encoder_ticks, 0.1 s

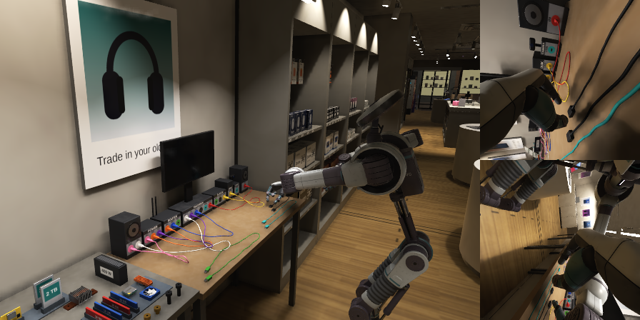R joints 98 104 -101 129 149 -47 -151, 418 -342 138, 60 44 -66, -50 86 12, 16, tips 21 33 153, 23 84 155, 9 54 92. L joints 92 -9 -97 68 19 -113 60, 733 -173 43, 7 74 -67, -99 -2 -12, 17, tips 21 -32 154, 23 -85 155, 9 -54 93. Torso joints 487. Base. Camera -138 1760 835, 49 -84 -24, -86 -50 1
3159,3234,900,3512,3739,1513,330,16,21,33,153,23,84,155,9,54,92,3100,1941,946,2825,2268,761,2736,17,21,-32,154,23,-85,155,9,-54,93,487,0,0,2048

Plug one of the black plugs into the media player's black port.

3159,3234,898,3511,3740,1513,328,16,21,32,153,23,84,155,9,54,93,3069,1937,958,2806,2230,772,2726,17,21,-31,154,23,-84,155,9,-54,93,487,0,0,2048
